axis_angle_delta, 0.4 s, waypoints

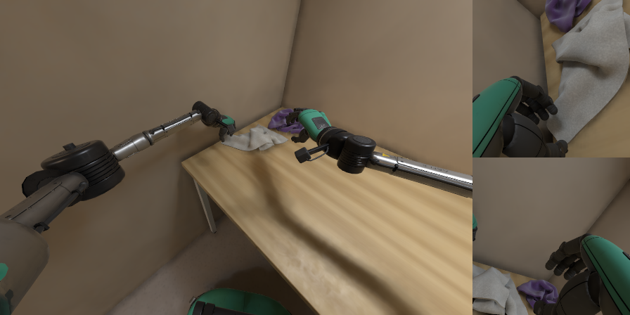R 597 -101 193, 62 25 -74, 69 28 67, 44, tips 15 18 124, 21 76 126, 4 76 125, -13 77 121, -27 78 109. L 710 151 56, 16 11 -98, -87 48 -10, 36, tips 15 -21 124, 21 -73 125, 4 -73 125, -13 -72 121, -28 -75 109. Base. Head 9 38. Camera 139 13 500, 70 12 -70, 15 -99 -2

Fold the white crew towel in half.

right position: 0.0 0.0 0.0; gripper: 4.4; thumb: 0.0 0.0 0.0; index: 0.0 0.0 0.0; ring: 0.0 0.0 0.0; little: 0.0 0.0 0.0
left position: 0.6 0.0 -3.7; rotation: -0.31 0.54 0.78 0.4; gripper: 3.6; thumb: 0.0 0.0 0.0; index: 0.0 0.0 0.0; middle: 0.0 0.0 0.0; ring: 0.0 0.0 0.0; little: 0.0 0.0 0.0
base: 0.0 0.0 0.0
